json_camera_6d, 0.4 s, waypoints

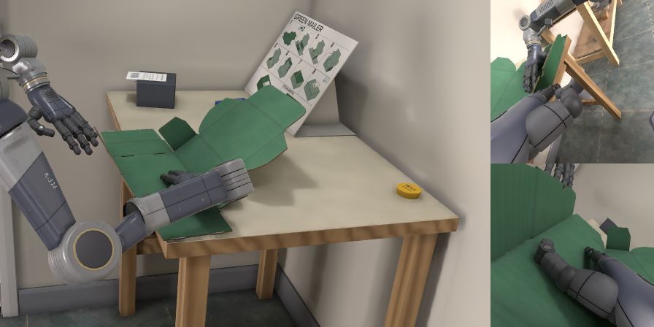R -134 111 1311, -23 74 64, -42 -67 62, 70, tips 94 65 66, 26 145 96, 4 155 99, -19 146 96, -42 122 86. L -433 -33 1392, -4 92 40, -82 -25 51, 49, tips 46 -84 63, 27 -144 97, 5 -153 102, -16 -151 89, -40 -124 84. Base. Camera 1389, 9 -91 -40
{"right": {"position": [-0.134, 0.111, 1.311], "rotation": [-0.877, 0.123, -0.465, -0.420, -0.666, 0.617], "gripper": 0.070, "thumb": [0.094, 0.065, 0.066], "index": [0.026, 0.145, 0.096], "middle": [0.004, 0.155, 0.099], "ring": [-0.019, 0.146, 0.096], "little": [-0.042, 0.122, 0.086]}, "left": {"position": [-0.433, -0.033, 1.392], "rotation": [-0.569, 0.307, -0.763, -0.822, -0.254, 0.510], "gripper": 0.049, "thumb": [0.046, -0.084, 0.063], "index": [0.027, -0.144, 0.097], "middle": [0.005, -0.153, 0.102], "ring": [-0.016, -0.151, 0.089], "little": [-0.040, -0.124, 0.084]}, "base": [0.000, 0.000, 0.000]}

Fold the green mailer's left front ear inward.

{"right": {"position": [-0.135, 0.124, 1.314], "rotation": [-0.873, 0.117, -0.473, -0.438, -0.615, 0.656], "gripper": 0.055, "thumb": [0.095, 0.063, 0.068], "index": [0.028, 0.138, 0.103], "middle": [0.004, 0.147, 0.109], "ring": [-0.019, 0.142, 0.101], "little": [-0.042, 0.119, 0.089]}, "left": {"position": [-0.472, -0.050, 1.476], "rotation": [-0.711, 0.219, -0.668, -0.702, -0.275, 0.657], "gripper": 0.049, "thumb": [0.046, -0.084, 0.063], "index": [0.027, -0.144, 0.096], "middle": [0.005, -0.153, 0.102], "ring": [-0.017, -0.145, 0.097], "little": [-0.041, -0.125, 0.082]}, "base": [0.000, 0.000, 0.000]}
